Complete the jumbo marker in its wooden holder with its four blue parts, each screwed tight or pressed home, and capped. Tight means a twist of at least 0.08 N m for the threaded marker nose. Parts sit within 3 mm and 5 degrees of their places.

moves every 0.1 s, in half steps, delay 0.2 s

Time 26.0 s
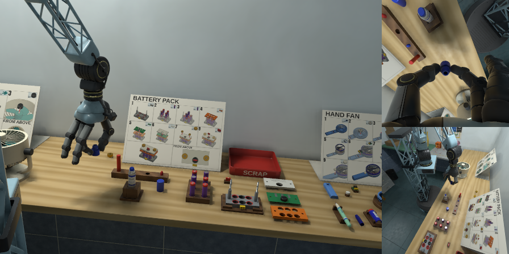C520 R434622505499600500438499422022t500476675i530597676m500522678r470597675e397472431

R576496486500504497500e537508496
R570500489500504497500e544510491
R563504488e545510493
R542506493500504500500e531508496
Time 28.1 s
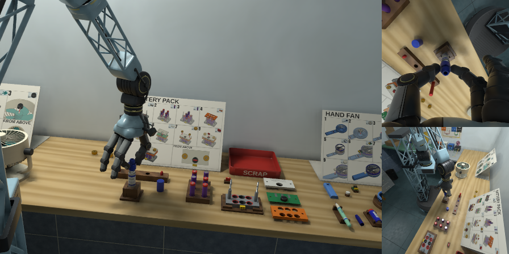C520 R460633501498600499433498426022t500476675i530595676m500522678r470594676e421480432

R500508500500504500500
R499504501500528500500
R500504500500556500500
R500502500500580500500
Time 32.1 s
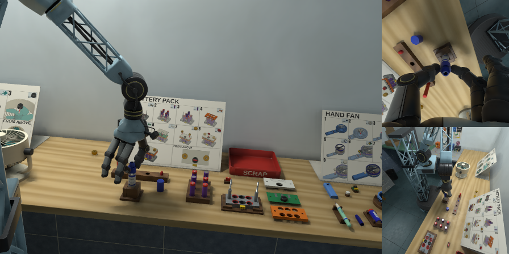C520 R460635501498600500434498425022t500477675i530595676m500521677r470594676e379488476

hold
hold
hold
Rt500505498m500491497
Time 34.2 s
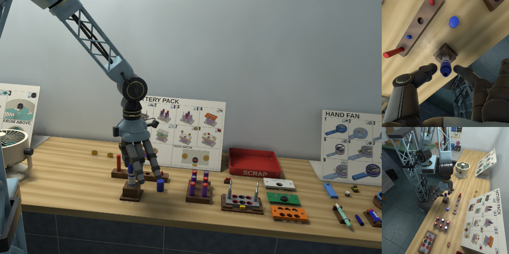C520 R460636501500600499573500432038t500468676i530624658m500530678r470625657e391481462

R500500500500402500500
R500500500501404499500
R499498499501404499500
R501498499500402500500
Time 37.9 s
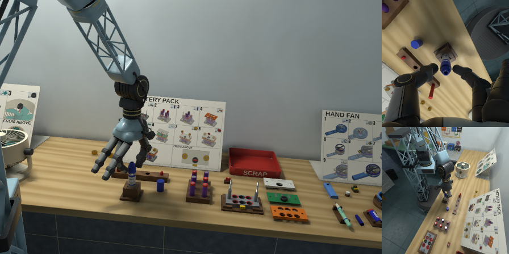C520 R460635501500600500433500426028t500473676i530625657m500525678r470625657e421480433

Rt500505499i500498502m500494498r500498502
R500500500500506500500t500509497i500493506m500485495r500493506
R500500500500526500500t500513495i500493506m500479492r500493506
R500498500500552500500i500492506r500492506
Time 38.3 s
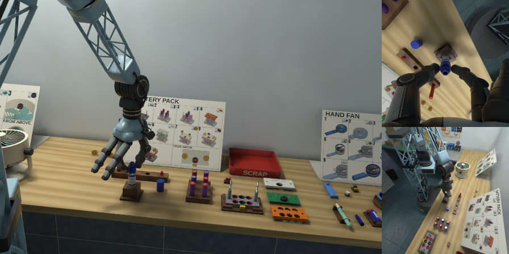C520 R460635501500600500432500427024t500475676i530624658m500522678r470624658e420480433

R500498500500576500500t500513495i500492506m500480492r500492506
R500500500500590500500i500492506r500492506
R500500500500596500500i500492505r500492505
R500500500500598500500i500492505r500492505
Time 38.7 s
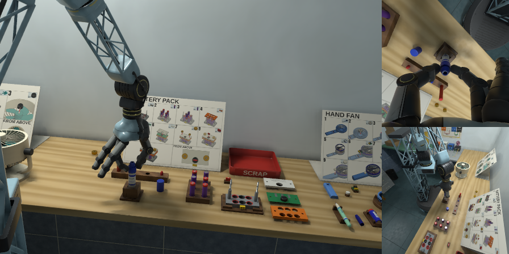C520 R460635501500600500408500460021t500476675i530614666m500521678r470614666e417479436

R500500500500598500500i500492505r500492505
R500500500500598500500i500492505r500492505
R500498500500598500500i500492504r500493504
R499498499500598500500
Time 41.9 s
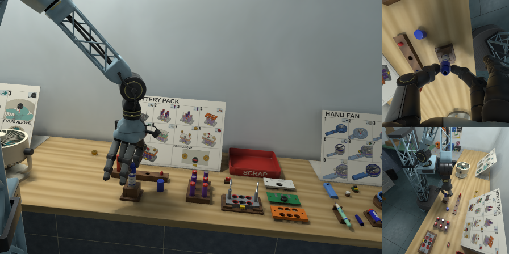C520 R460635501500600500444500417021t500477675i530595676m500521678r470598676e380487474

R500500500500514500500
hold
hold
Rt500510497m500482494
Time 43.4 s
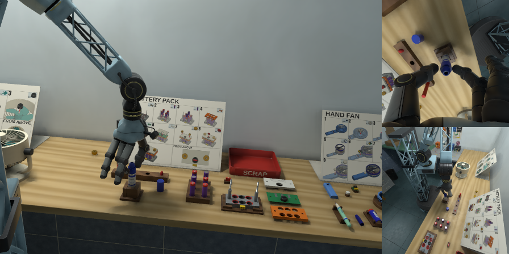C520 R460635501500600500461500408036t500470676i530607670m500529678r470607670e383484470

R500500500500398500500i500508493r500510492
R499498499501398499500i500505496
R500500500501398499500r500505496
R500500500500400500500i500501499
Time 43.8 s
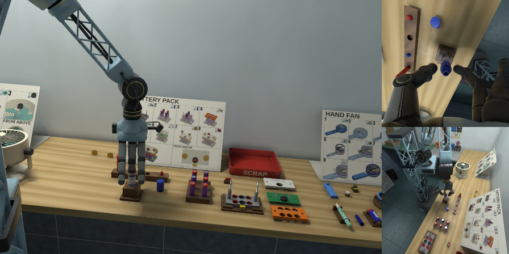C520 R460635501500600500533500406038t500468676i530622659m500529678r470621660e389482463

R500498500500402500500
R497500500500402500500
R499498499500402500500
R500498500500402500500
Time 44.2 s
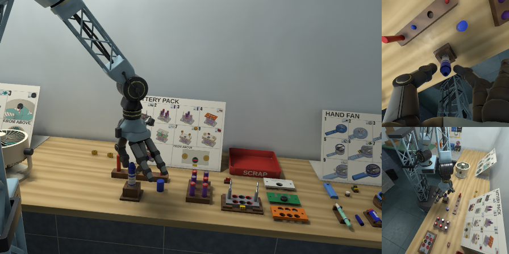C520 R460635501500600500588500452038t500468676i530624657m500529678r470623658e394480458

R500500500501404501500
R500500500501404501500
R501500499500402500500
R501498499501402499500
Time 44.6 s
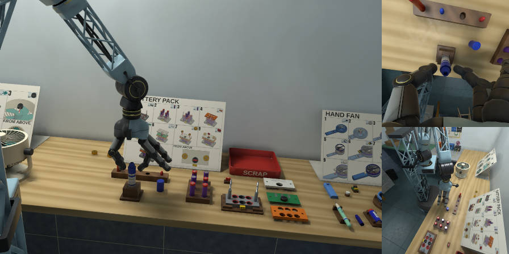C520 R460635501500600500598501520038t500468676i530624657m500529678r470623658e399479454

R500500500501402499500
R500500500500404500500
R500500500500404500500
R500500500500402500500
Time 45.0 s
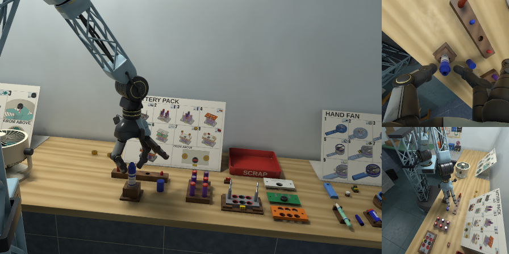C520 R460635501500600500561500579038t500468676i530624657m500529678r470623658e403479450

R500498497500402500500
R500500500500402500500e523500478
R500500500500402500500
R500500500500402500500
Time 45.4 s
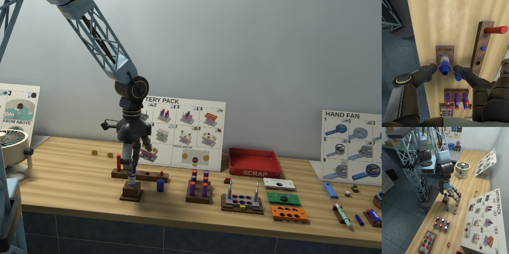C520 R460635501500600500495500600038t500468676i530624657m500529678r470623658e407479446

R500500500500404500500
R500500500500404500500
R500500500500402500500
R500500500500402500500
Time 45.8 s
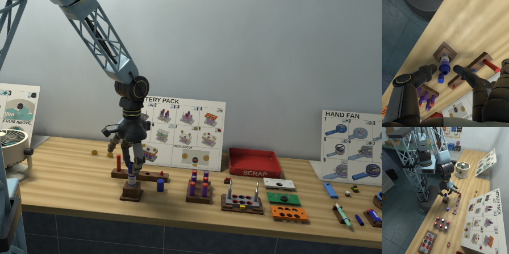C520 R460635501500600500431500573038t500468676i530624657m500529678r470623658e411479442

R500500500501402499500
R500500500501404499500
R500500500500402500500
R500500500500402500500
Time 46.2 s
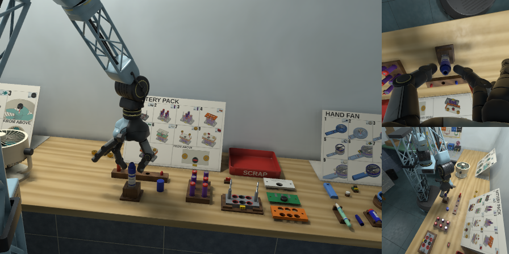C520 R460635501500600500400500510038t500468676i530624657m500529678r470623658e415479438

R500500500500402500500
R500500500500416500500e526504478
R500500500500434500500
R500500500500462500500
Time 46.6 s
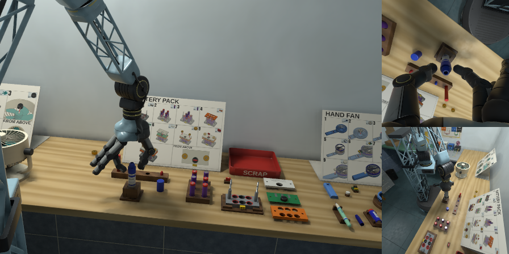C520 R460635501500600500418500443038t500468676i530624657m500529678r470623658e420480434

hold
R500498500500498500500
R501500499
hold
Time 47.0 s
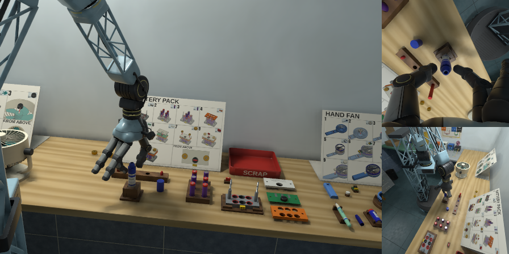C520 R460635501500600500434500425038t500468676i530624657m500529678r470623658e421480433

hold
Rt500501500m500499500
R500500500500502500500t500504500m500496500
Rt500508500m500492500
Rm500495500
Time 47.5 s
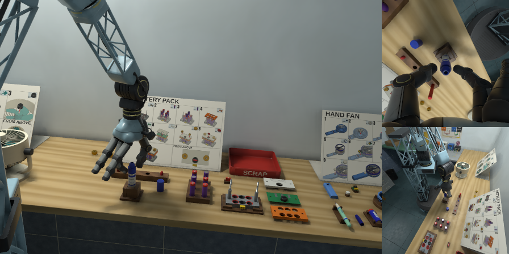C520 R460635501500600500433500425037t500468676i530624657m500529678r470623658e421480433

Rm500495500
R500498500500502500500t500505500m500495500
Rt500504499i500499501m500493498r500500499
R500500500500506500500t500509497i500495505m500486495r500497503
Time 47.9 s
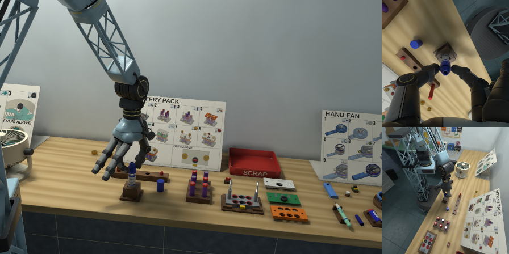C520 R460635501500600500433499426025t500475676i530624657m500523678r470623658e421480433

R500500500500526500500t500513495i500493506m500479491r500493505
R500500500500552500500i500492506m500480492r500492506
R500500500500576500500t500514495i500492506m500479492r500492506
R500500500500590500500i500492506r500492505
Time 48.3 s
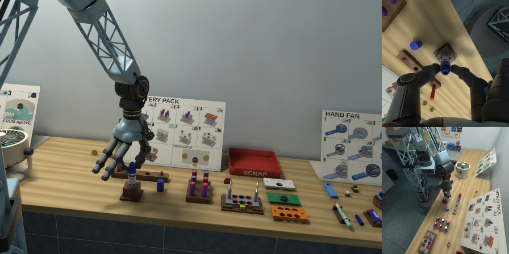C520 R460635501500600500424499435022t500477676i530619662m500521678r470617664e420480434

R500500500500596500500i500492505r500492505
R500500500500598500500i500492505r500492505
R500500500500598500500i500492505r500492505
R500498500500598500500i500492505r500493504
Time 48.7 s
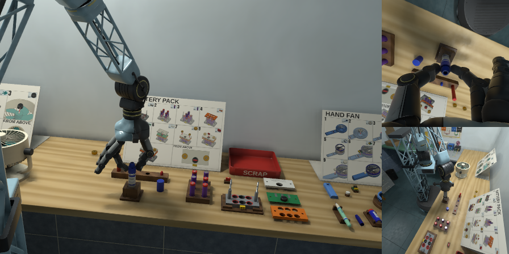C520 R460635501500600500400500494021t500477676i530609669m500521678r470607670e415479438

R500498500500598500500i500492504
R500500500500598500500
R499500499500598500500i500496502r500498501
R499500499499596501500i500496502r500498501
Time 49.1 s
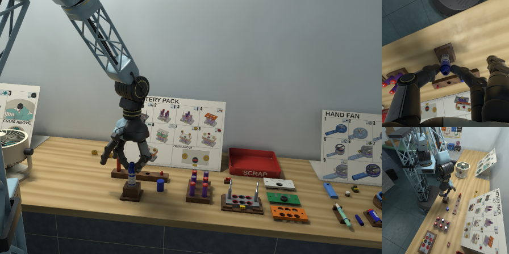C520 R460635501500600500421500561021t500477676i530599674m500521678r470600675e411479442

R500500500499596501500
R500500500500598500500
R499500501500598500500
R497500500500598500500
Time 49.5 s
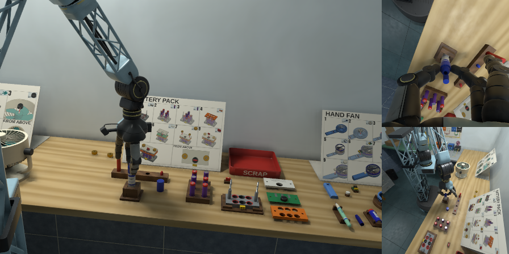C520 R460636501500600500479500598021t500477676i530595676m500521678r470598675e407479446

R500500500500598500500
R500500500500598500500
R500500500500598500500
R500500500500598500500
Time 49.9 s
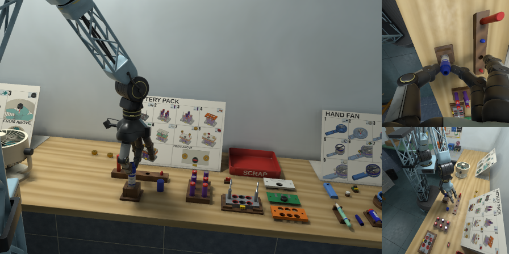C520 R460636501500600500548500588021t500477676i530595677m500521678r470598675e403479450

R500500500500598500500
R500500500500598500500
R499500501500598500500
R499500501500598500500e484502515
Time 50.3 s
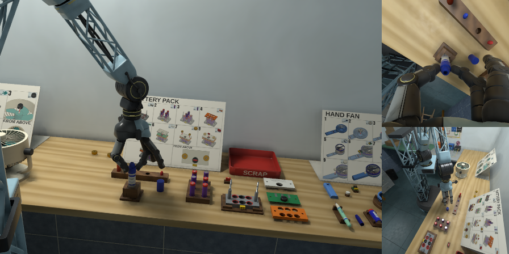C520 R460636501500600500593500536021t500477676i530595677m500521678r470598675e399479454

R500500500500598500500
R501500499500598500500
R499500501500596500500
R499500501500598500500
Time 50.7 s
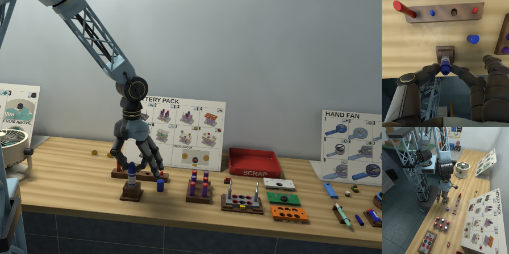C520 R460636501500600500594500466021t500477676i530595677m500521678r470598675e395480458

R500500500500598500500
R500500500500600500500
R500500500500602500500
R500502500500602500500
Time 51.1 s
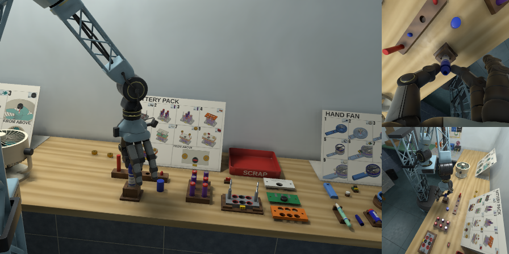C520 R460636501500600500549500413021t500477676i530595677m500521678r470598675e389482463

R500502500499602501500
R500500500499602501500
R501500501500602500500
R500500500500588500500
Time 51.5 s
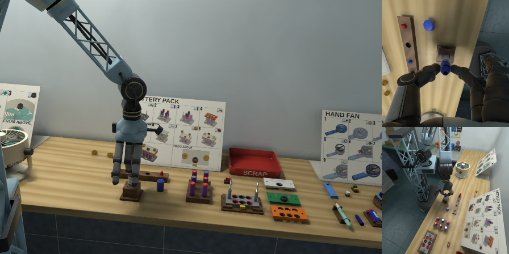C520 R460636501499600500478499403021t500477676i530595677m500521678r470598675e383485471

R500502500500568500500
R500502500500540500500
R500500500500516500500
R500500500
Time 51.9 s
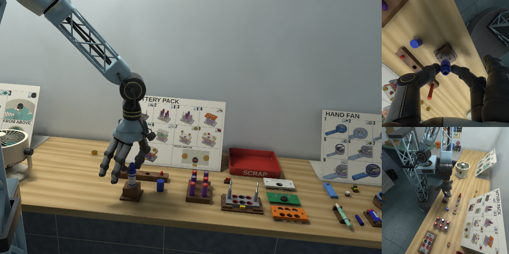C520 R460636501500600500428500430021t500477676i530595677m500522678r470598675e378488476

hold
R500500500500502500500
R500500500500512500500
R500500500500524500500
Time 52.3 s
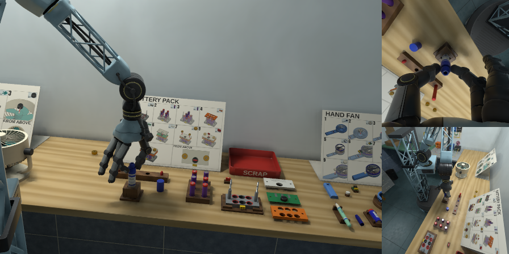C520 R460636501500600500427500432021t500477676i530595677m500522678r470598675e378488477

R500500500500530500500
R501502499500528500500
R501502499500518500500
hold
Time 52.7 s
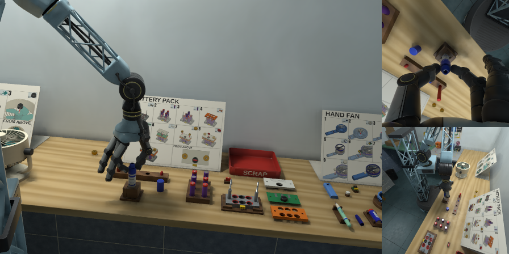C520 R460636501500600500416500446021t500477675i530595677m500521678r470598675e376489479

R501500499500504500500
hold
hold
R500502500500500500500t500511496m500482493r500499500
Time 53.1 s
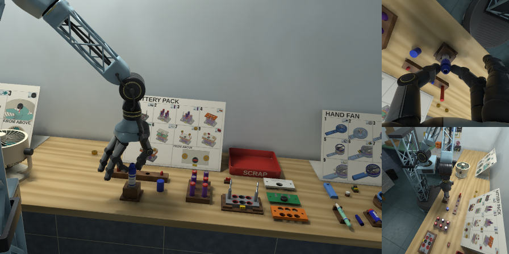C520 R460635501500600500414500449021t500477675i530595677m500521678r470598675e376490479

Rt500505499m500492498
Rt500499500m500500501r500501500
R499500499500500500500m500501500r500501500
Rt500499500
R500498500t500499500m500501499
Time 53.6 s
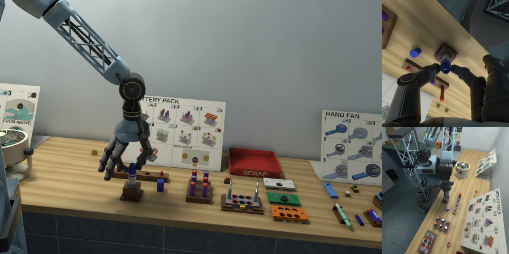C520 R460635501500600500414500448023t500476676i530595677m500523679r470598675e376490479

R501480501t500498500m500502500
R499458507t500493500i500507497m500506500r500506497
R493454531500496500500t500491500i500517491m500507500r500514491
R488470560500488500500t500493500i500522486r500519487
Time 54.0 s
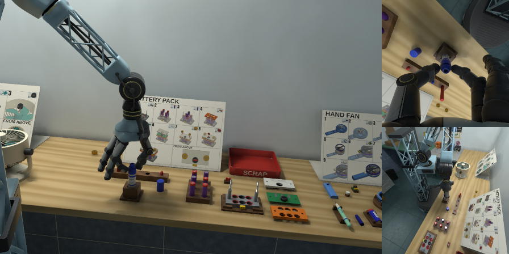C520 R460633501500600500415500448027t500474676i530595677m500525678r470598675e374488477

R485508593500478500500i500519487r500518487
R481540608500470500500i500513490r500513490e506536552
R481566608500466500500i500508494r500508494
R482576595501466499500i500504496
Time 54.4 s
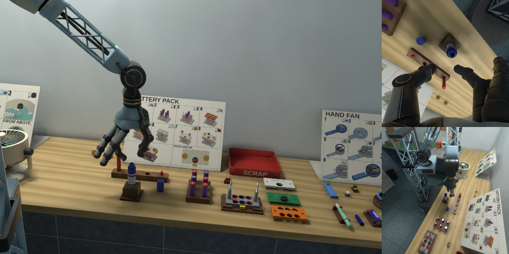C520 R457630515500600500421499439041t500467676i530618662m500531678r470619662e372492482

R487568564503474500500i500502498
R491552536503484500500i500503498
R499528513i500503497
Ri500503497r500500499
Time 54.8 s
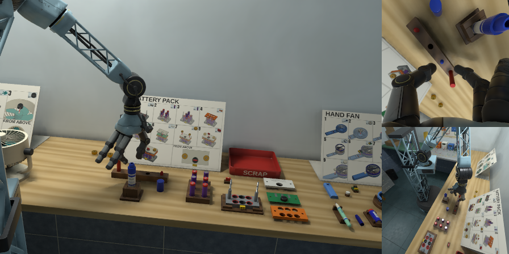C520 R454644532500600499435499424042t500466676i530621661m500531678r470624657e375501493

hold
Rr500502498
Rr500503497
Rr500503497
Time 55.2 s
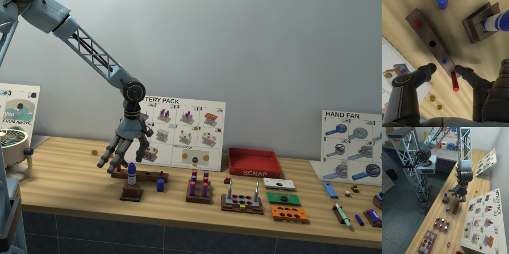C520 R454646533500600500436500423042t500466676i530624657m500531678r470621661e376501494

Rr500505496
Rr500503497
hold
Rr500504496
R500502500t500502500m500498500r500504496
R500510500t500505500m500495500
R500520503
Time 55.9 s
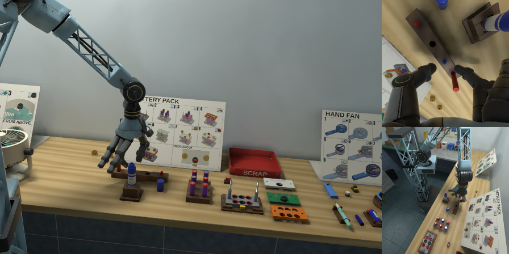C520 R454646533500600500436500423041t500467676i530624657m500531678r470620661e376501494

R500528503t500505500m500495500
R500530503t500505500m500495500
R500524500t500505500m500495500
R500514500t500502499i500499501m500496499
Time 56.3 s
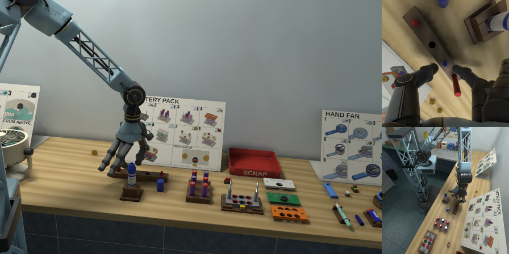C520 R454652534500600500436500423029t500472676i530624657m500525678r470620661e377504497

Rt500507498i500495504m500490497r500502498
Rt500501500i500501500m500499500r500505495
Rt500504499i500499501m500495498r500504497
Rt500499501i500503498m500504502r500503497
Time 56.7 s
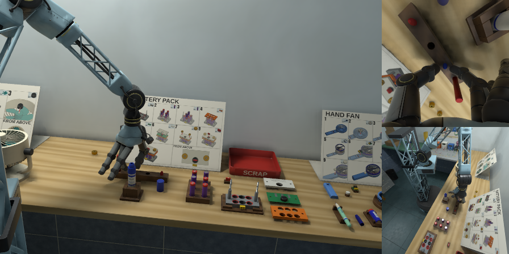C520 R454653534500600500436500423017t500477675i530622659m500517676r470618662e378505497

Rm500501501r500505495
Rt500502501m500499502
R500500500500498500500t500504501m500496501
Rm500495500
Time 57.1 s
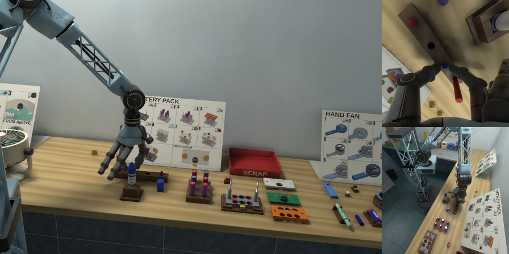C520 R454653534500600500436500423019t500477676i530625657m500519678r470623658e378505497

Rt500505500m500494500
Rt500506500m500494500
Rt500506500m500495500
R500500500500498500500t500501500m500498500
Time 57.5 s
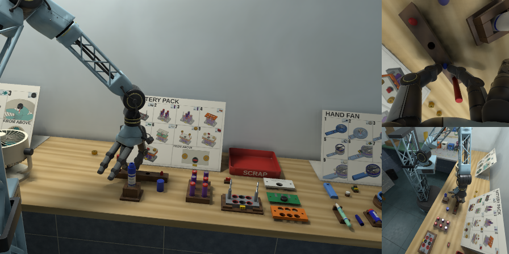C520 R454653534500600500437500422007t500483676i530625657m500513679r470624657e378505497

Rt500504498i500499501m500493497r500498502
Rt500507496i500495504m500486493r500495504
R500498500t500510495i500492507m500483491r500493506
R500488500i500493506m500484493r500492506
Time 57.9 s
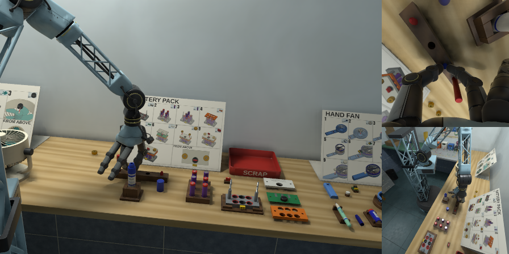C520 R454653534500600500438500422004t500484676i530623658m500511678r470622658e378505497

R501472499500502500500t500510496i500492506m500484493r500492506
R501446493i500491506r500492506
R502424483500498500500i500493505r500492505
R504408463500494500500i500492505r500492505
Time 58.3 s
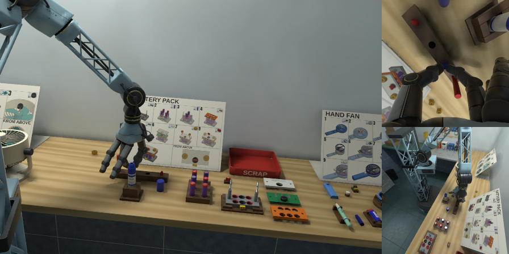C520 R455648533500600500437500422003t500484675i530612667m500511678r470613666e376502494

R511404444500494500500i500492505r500492505
R514410426500494500500r500492505
R517420412499492501500i500495503r500492504
R516432403499492501500r500492504
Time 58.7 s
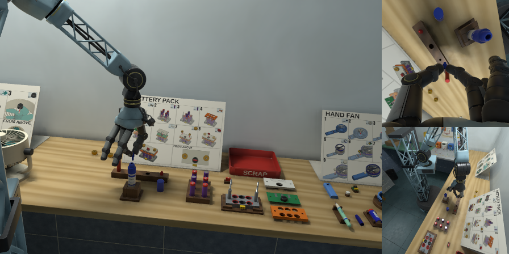C520 R456629523500600501440501420003t500484675i530604672m500511678r470603672e374490480

R516444406497494500500
R514464423497496500500
R509480446497496500500
R505494472
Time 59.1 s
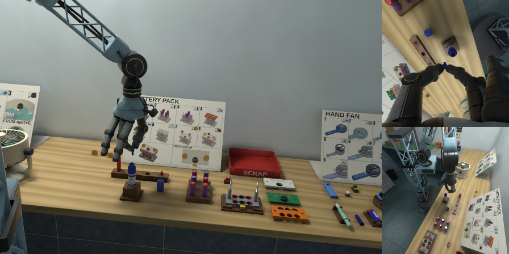C520 R459617504500600501444501417003t500484675i530601674m500511678r470596676e374480463

hold
hold
hold
hold
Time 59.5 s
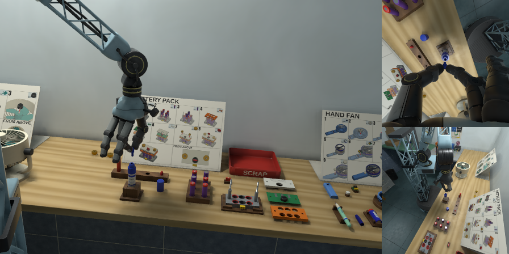C520 R460616501500600500445500417003t500484675i530601674m500511678r470595676e375479461

hold
hold
R500506500
R499514499
R497522497
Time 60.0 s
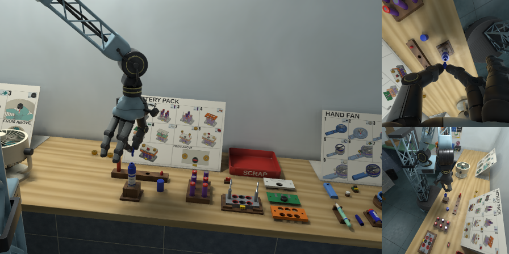C520 R460616501500600500445500417003t500484675i530601674m500511678r470595676e375479461

R497524497
R499524499501500501500
R500522500
R500520500
